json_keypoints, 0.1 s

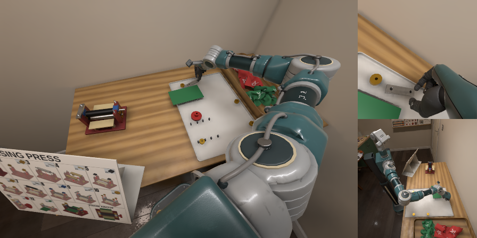R 543 -504 852, 1 -1 -100, 91 -41 1, 8, tips 16 30 124, 16 64 125, 6 43 73, -10 40 65, -22 39 59. Base. Head -36 58. Camera 108 -47 1381, 43 -31 -85, -59 -80 0
{"arm": {"points": [542.0, -503.3, 971.9, 530.5, -498.5, 851.7, 556.2, -509.9, 852.1], "thumb": [15.5, 30.4, 123.6], "index": [15.9, 63.5, 124.6], "middle": [6.3, 43.5, 73.4], "ring": [-9.8, 40.2, 65.3], "little": [-21.6, 39.0, 59.2]}, "base": [0.0, 0.0, 0.000], "head": [-0.635, 1.008]}

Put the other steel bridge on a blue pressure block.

{"arm": {"points": [551.7, -489.6, 966.2, 536.5, -487.1, 846.0, 570.3, -492.3, 846.4], "thumb": [14.7, 25.3, 124.8], "index": [15.2, 67.7, 125.9], "middle": [6.3, 43.5, 74.3], "ring": [-9.8, 40.2, 66.1], "little": [-21.2, 39.3, 58.8]}, "base": [0.0, 0.0, -0.001]}
